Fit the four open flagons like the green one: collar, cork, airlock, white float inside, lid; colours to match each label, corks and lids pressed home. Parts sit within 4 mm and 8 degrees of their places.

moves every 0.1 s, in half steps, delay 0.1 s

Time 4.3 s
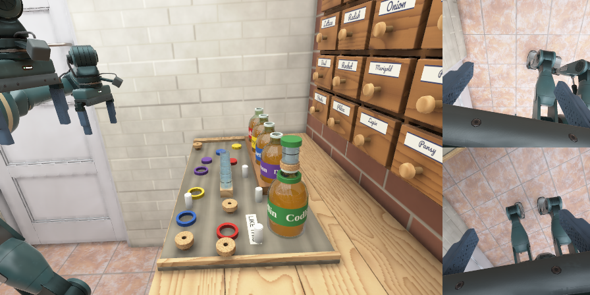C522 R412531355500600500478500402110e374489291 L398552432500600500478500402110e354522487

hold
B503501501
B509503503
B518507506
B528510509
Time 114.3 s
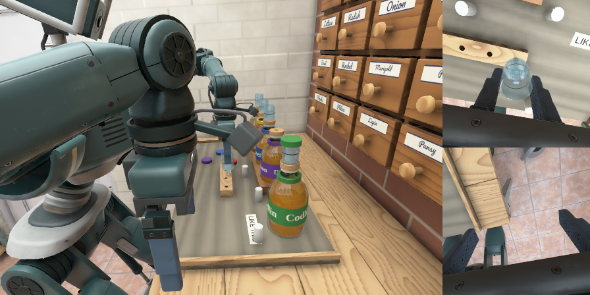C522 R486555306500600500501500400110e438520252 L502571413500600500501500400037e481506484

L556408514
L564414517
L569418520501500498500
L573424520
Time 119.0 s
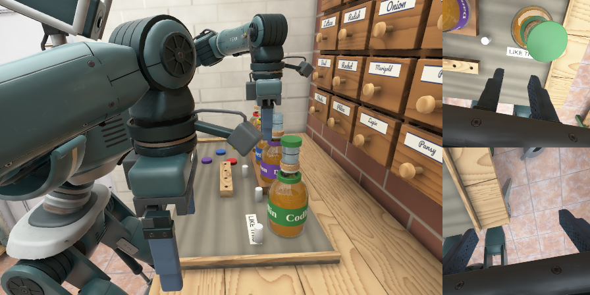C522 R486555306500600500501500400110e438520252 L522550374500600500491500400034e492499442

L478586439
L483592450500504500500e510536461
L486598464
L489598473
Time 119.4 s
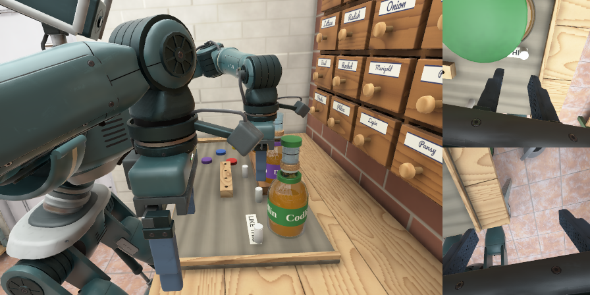C522 R486555306500600500501500400110e438520252 L518569363500600501488501401034e494508433

L491598482
L495584489
L498560496
L498534499498502499500
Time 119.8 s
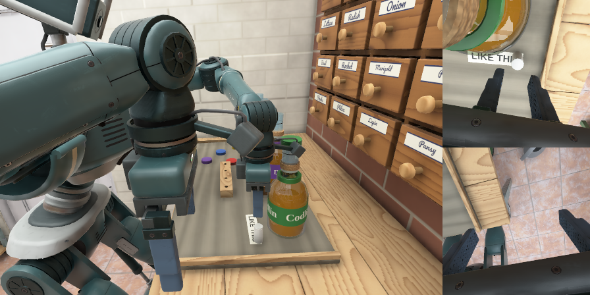C522 R486555306500600500501500400110e438520252 L516587360500600500488500401034e495517430

L498514499
L500502500500500500500
hold
hold
L500518500
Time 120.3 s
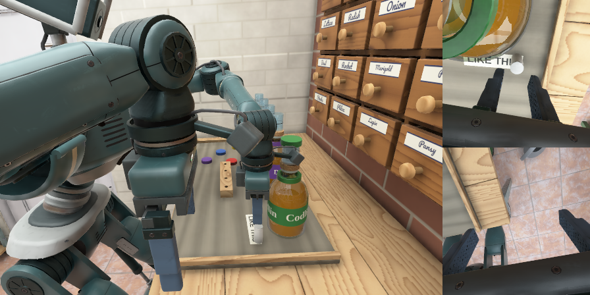C522 R486555306500600500501500400110e438520252 L516589360500600500488500401034e496518430

L500536500
L500540500
L500530500
L498518499
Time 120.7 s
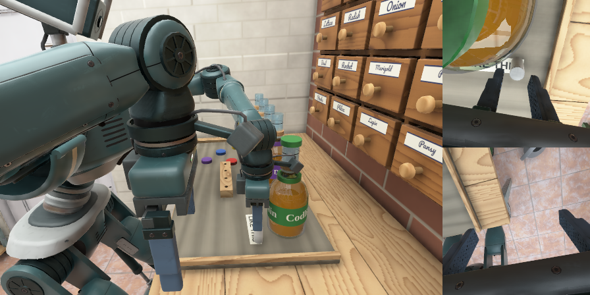C522 R486555306500600500501500400110e438520252 L516595360500600500488500401034e496522430

hold
hold
L502500501500500500485
hold
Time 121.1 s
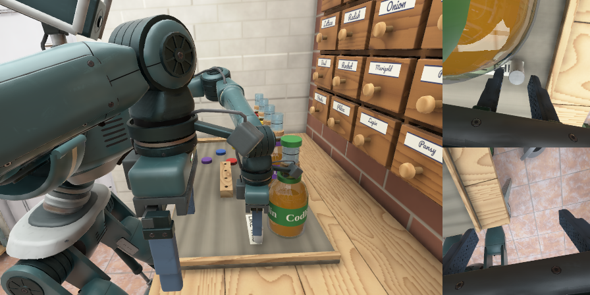C522 R486555306500600500501500400110e438520252 L516597360500600500488500401033e496522429

hold
hold
hold
hold
L500480500
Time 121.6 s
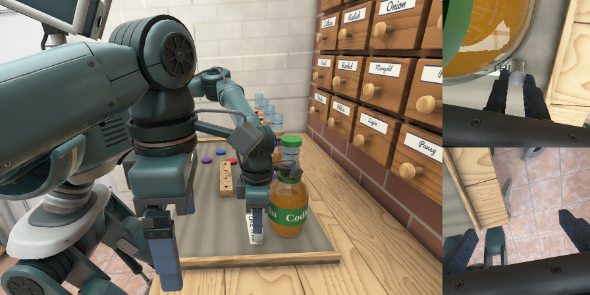C522 R486555306500600500501500400110e438520252 L516597360500600500488500401020e496522429

L500458500
L501434503
L503418507
L505404513e493444514
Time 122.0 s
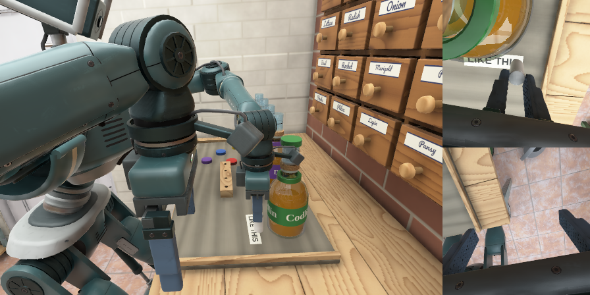C522 R486555306500600500501500400110e438520252 L517584361500600500487500401020e495516432

L507400522
L511400529
L513404538
L516410547
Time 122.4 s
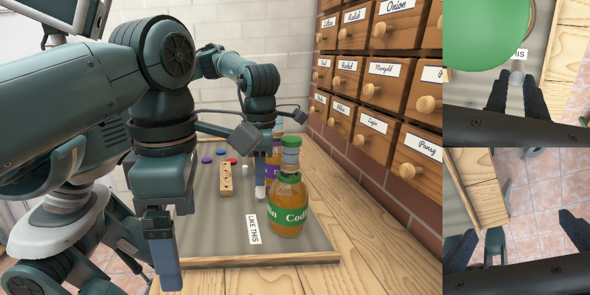C522 R486555306500600500501500400110e438520252 L519560368500600500487500401020e493505437

L520414557
L524422565
L527428571
L525436577
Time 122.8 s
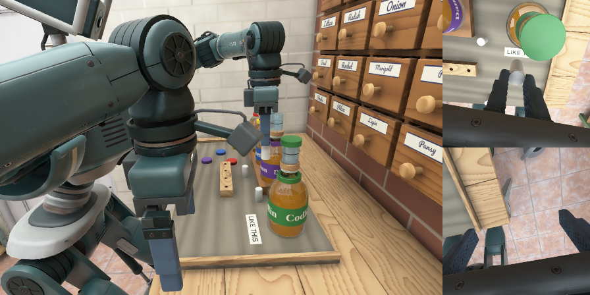C522 R486555306500600500501500400110e438520252 L523546380500600500487500401020e491498447

L528444584
L530452588e482482551
L532458589
L532464592
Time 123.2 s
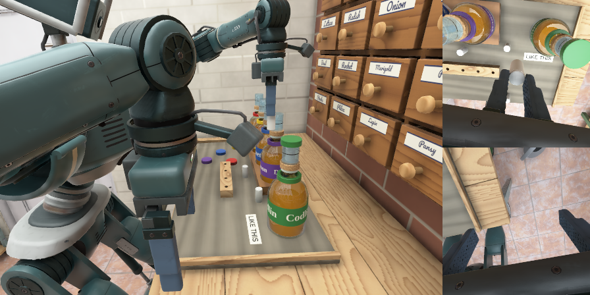C522 R486555306500600500501500400110e438520252 L531534401500600500487500401020e487494459

L534472593
L530478591
L528484584502498501500
L521490562
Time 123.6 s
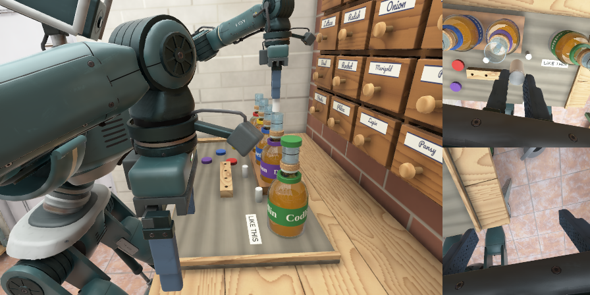C522 R486555306500600500501500400110e438520252 L537529419500600499488499401020e485495468

L513496538
L505500518501500498500
L501500506
hold
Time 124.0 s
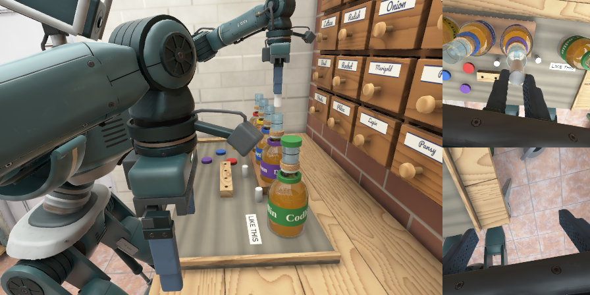C522 R486555306500600500501500400110e438520252 L538529423500600500487500401020e484495470

hold
hold
hold
L498516499
L498534499
